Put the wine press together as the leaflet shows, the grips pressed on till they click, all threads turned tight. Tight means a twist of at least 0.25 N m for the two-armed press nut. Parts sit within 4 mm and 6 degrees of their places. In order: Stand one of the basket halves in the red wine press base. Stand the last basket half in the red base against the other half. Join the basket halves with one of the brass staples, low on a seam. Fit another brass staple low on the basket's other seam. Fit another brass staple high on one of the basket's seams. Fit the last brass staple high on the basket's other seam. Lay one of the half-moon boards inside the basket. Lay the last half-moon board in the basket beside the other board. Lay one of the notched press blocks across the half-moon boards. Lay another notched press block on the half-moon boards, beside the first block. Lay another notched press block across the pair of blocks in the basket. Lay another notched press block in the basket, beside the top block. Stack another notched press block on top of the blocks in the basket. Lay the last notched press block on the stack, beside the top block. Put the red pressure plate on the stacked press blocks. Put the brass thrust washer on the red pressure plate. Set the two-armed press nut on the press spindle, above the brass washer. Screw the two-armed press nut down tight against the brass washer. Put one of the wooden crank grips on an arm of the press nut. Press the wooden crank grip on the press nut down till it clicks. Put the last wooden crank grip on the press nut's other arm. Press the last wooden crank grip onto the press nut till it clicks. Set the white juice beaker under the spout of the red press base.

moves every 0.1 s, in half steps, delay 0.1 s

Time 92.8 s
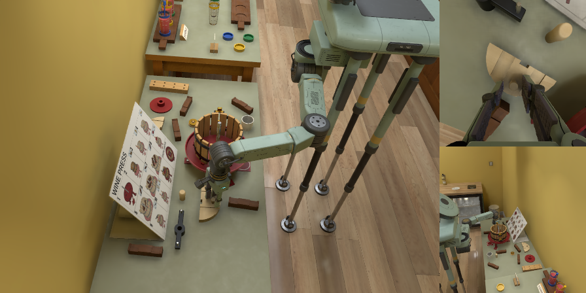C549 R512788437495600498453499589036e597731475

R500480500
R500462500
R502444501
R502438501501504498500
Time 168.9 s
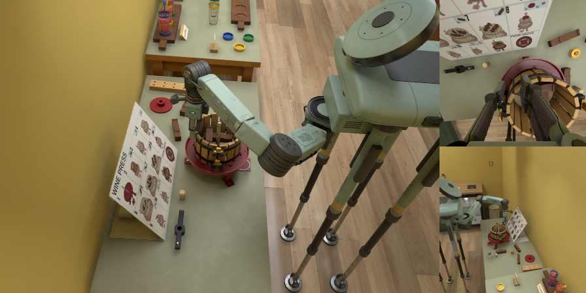C549 R489739475497600497510503599029e552693411

R473508490502428501500e492496509
R474506489502426501500e490502508
R476506490502426501500e485512505
R473506490502426501500e489504507
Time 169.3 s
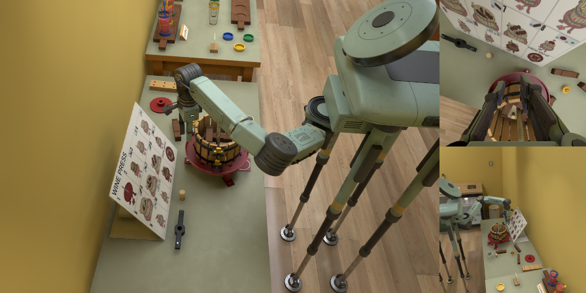C549 R484740472498600497457502590029e550694412

R473506490501426503500e494492510
R476506490501428503500e495488511
R476506490502430501500e487510506
R477506491500438500500e486516503
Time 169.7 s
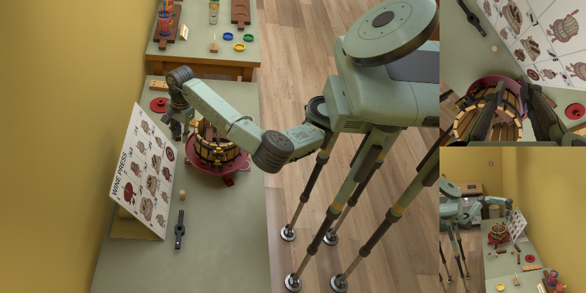C549 R478741470499600497416501554029e548693414

R483504494499452502500e491506504
R490502496499468502500e498498503
R497502498502484501500e502496501
hold
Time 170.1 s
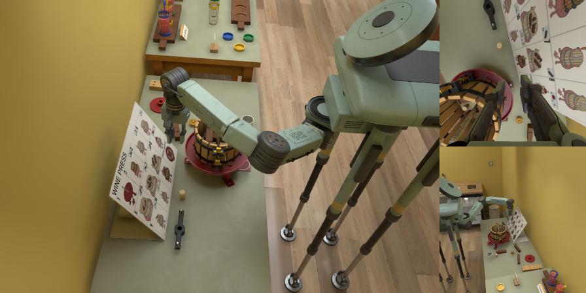C549 R475742469500600497403500526029e545695415

R498500499
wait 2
B500499500
B500497500
B500494500
